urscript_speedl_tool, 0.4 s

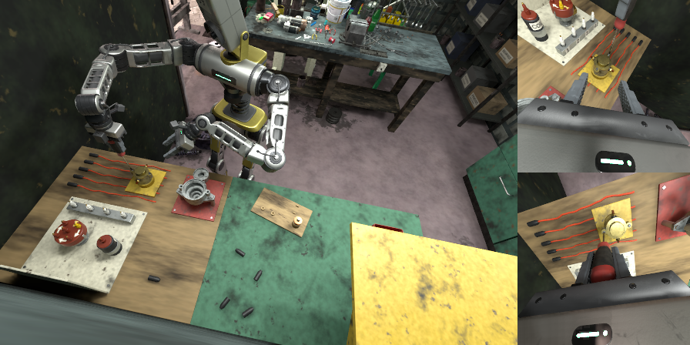R -472 754 580, 1 100 0, 98 -1 -21, 29. L -299 779 605, -77 61 -19, -24 0 97, 56. Base. Camera 996, 7 83 55, 100 -9 0

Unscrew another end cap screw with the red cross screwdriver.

speedl(in_tool([0.003, 0.000, -0.001, 0.01, 0.00, 1.86]), a=5) # right
rq_move(210) # right
speedl(in_tool([0.000, 0.000, 0.000, 0.00, 0.00, 0.00]), a=5) # left
rq_move(126) # left
set_base([0.000, 0.000, 0.000])
